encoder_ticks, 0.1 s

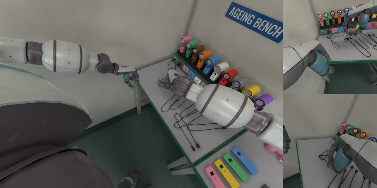R joints 72 23 -92 105 15 -59 89, 620 183 126, 11 30 -95, 95 24 18, 0, tips 24 49 133, 28 65 136, 9 56 78. L joints 54 82 -78 113 67 -19 34, 523 369 96, -4 -35 -94, -98 17 -2, 11, tips 21 -36 154, 23 -80 155, 9 -54 93. Torso joints 554. Base. Camera 107 39 743, 48 31 -82, 54 -84 0
2863,2306,1002,3241,2224,1372,3056,0,24,49,133,28,65,136,9,56,78,2660,2978,1157,3329,2811,1835,2433,11,21,-36,154,23,-80,155,9,-54,93,554,0,0,2048

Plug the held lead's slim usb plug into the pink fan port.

2810,2303,1071,3248,2155,1302,3197,0,25,58,129,30,56,130,9,56,78,2707,2908,1160,3265,2924,1785,2305,11,21,-35,153,23,-80,155,9,-54,93,554,0,0,2048
